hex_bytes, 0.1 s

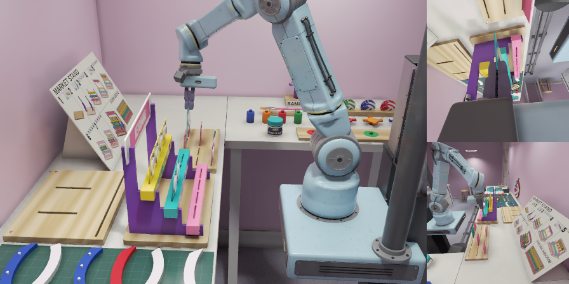R -70 472 1223, -5 97 -26, 100 4 -6, 1. Base. Camera 1498, 0 44 90, 100 0 0

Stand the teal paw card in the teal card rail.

6E080284B800800800FFF800800800
